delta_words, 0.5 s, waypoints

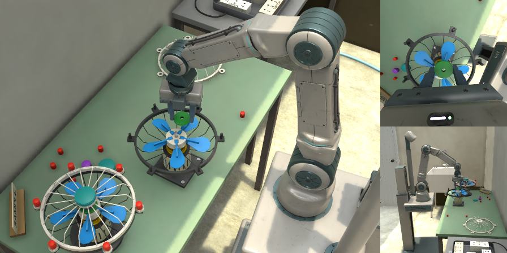R -26 993 854, 0 100 1, 99 0 -16, 46. Base. Camera 1199, 0 77 64, 100 0 0

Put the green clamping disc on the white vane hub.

R left 17 down 12 near 29 ccw 6 close 10 B500500500
